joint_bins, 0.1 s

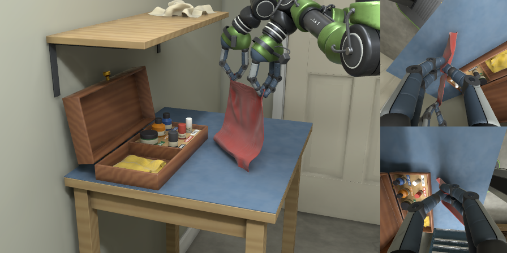R joints -23 -17 121 -19 -64 -161, 416 -132 221, 7 -9 -99, -100 -7 -6, 0, tips 0 -2 145, 12 2 147, -12 4 147. L joints -57 -17 121 -41 -101 -88, 300 17 221, 9 -10 -99, 75 66 0, 0, tips 0 3 146, 12 -5 147, -12 -2 147. Torso joints 839. Base. Camera 92 1270 559, 30 -90 -33, -95 -31 0

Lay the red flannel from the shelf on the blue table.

129 123 128 126 133 130 0 128 128 128 128 128 128 128 128 128 121 127 124 128 128 138 0 128 128 128 128 128 128 128 128 128 128 128 128 128
